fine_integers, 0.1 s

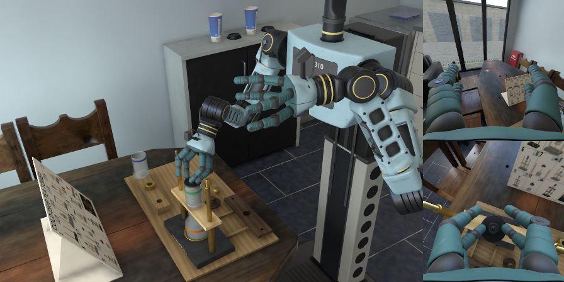R 526 -51 272, 59 24 -77, 37 -93 0, 36, tips 18 -26 131, 19 26 131, -19 22 129, -19 -22 129. L 518 271 645, 93 -37 -7, -37 -93 2, 112, tips 19 66 131, 19 -66 131, -19 -66 131, -19 66 131. Base. Camera 900 886 992, -38 -77 -51, -88 47 -6
52593,-5086,27235,-27857,-5352,-10096,3588,1848,-2626,13133,1857,2582,13101,-1857,2230,12904,-1857,-2223,12916,51758,27119,64509,20825,-3738,19338,11170,1857,6610,13104,1857,-6611,13103,-1857,-6611,13103,-1857,6614,13101,0,0,0

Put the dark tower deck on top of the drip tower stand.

52601,-5081,27239,-27882,-5330,-10092,3611,1847,-2635,13129,1857,2603,13095,-1857,2556,13056,-1857,-2613,13084,51780,27103,64497,20833,-3748,19338,11170,1857,6612,13103,1857,-6616,13100,-1857,-6616,13100,-1857,6616,13100,-11,-5,0
